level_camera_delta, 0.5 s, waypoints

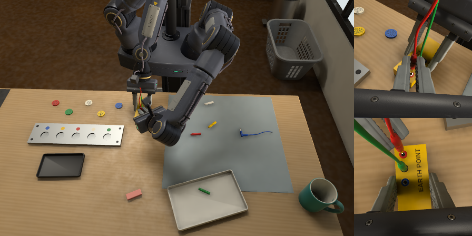R -143 803 633, -6 86 -50, -99 0 12, 43. L -132 753 581, -44 49 75, 86 -1 51, 7. Camera 825, 0 81 59, 100 0 0

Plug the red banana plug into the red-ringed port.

R499502500500500500490 L501509500500500501493
